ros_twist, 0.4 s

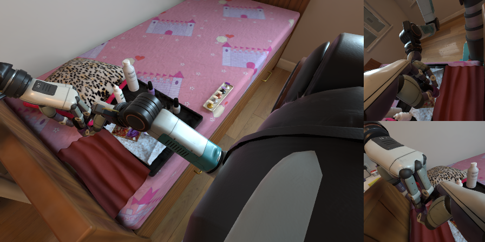R 513 -113 192, 36 72 -59, 88 -47 -3, 4, tips 15 31 122, 16 67 123, 7 33 70, -7 29 64, -17 31 56. L 518 -103 227, 0 -1 -100, 69 72 -1, 16, tips 16 -32 121, 24 -62 123, 6 -63 123, -8 -28 65, -17 -31 57. Camera 117 -58 615, 36 -47 -81, -79 -61 0

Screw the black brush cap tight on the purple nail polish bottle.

right_twist: {linear: {x: 0.000, y: 0.000, z: 0.000}, angular: {x: 0.00, y: 0.00, z: 0.00}}
right_gripper: {position: 0.000}
right_thumb: {thumb_x: 0.000, thumb_y: 0.000, thumb_z: 0.000}
right_index: {index_x: 0.000, index_y: 0.000, index_z: 0.000}
right_middle: {middle_x: 0.000, middle_y: 0.000, middle_z: 0.000}
right_ring: {ring_x: 0.000, ring_y: 0.000, ring_z: 0.000}
right_little: {little_x: 0.000, little_y: 0.000, little_z: 0.000}
left_twist: {linear: {x: 0.001, y: 0.001, z: 0.002}, angular: {x: 0.01, y: 0.01, z: -0.86}}
left_gripper: {position: 0.001}
left_thumb: {thumb_x: 0.000, thumb_y: 0.000, thumb_z: 0.000}
left_index: {index_x: 0.000, index_y: 0.000, index_z: 0.000}
left_middle: {middle_x: 0.000, middle_y: 0.000, middle_z: 0.000}
left_ring: {ring_x: 0.000, ring_y: 0.000, ring_z: 0.000}
left_little: {little_x: 0.000, little_y: 0.000, little_z: 0.000}
